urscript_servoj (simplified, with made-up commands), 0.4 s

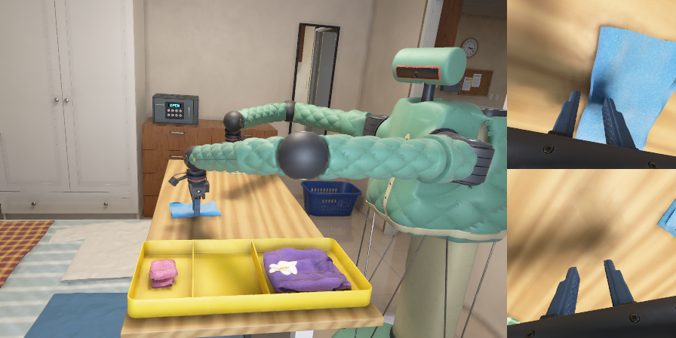R joints 94 64 -94 115 -89 88 -90, 696 -346 121, 0 0 -100, 62 78 0, 34. L joints 95 16 -106 82 101 -69 -109, 847 -95 31, -2 -13 -99, 13 -98 13, 30. Torso joints 622. Base. Camera 862 1107 546, -17 -95 -28, -98 16 7
right: servoj([1.6373, 1.1095, -1.6398, 2.0081, -1.5566, 1.5426, -1.5732])
right: rq_move(177)
left: servoj([1.6544, 0.2813, -1.8577, 1.4366, 1.7583, -1.2006, -1.9021])
left: rq_move(185)
set_torso([0.622])
set_base([0.000, 0.000, 0.0000])

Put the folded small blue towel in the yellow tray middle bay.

right: servoj([1.6426, 1.0826, -1.6530, 2.0179, -1.5560, 1.5326, -1.2359])
left: servoj([1.6614, 0.2796, -1.8475, 1.4279, 1.7728, -1.2225, -1.9100])
set_base([0.000, 0.000, 0.0001])
